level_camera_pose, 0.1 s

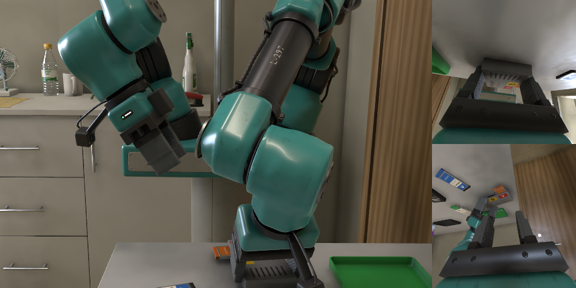R -68 195 721, 55 83 -5, 10 0 100, 44. L 71 322 634, -9 86 50, -99 -1 -16, 69. Camera 345, 0 23 97, 100 -1 0
R483549430555583495510500600044 L518580408491586550401499484069

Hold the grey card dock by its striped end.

L518581409491586550401499484086
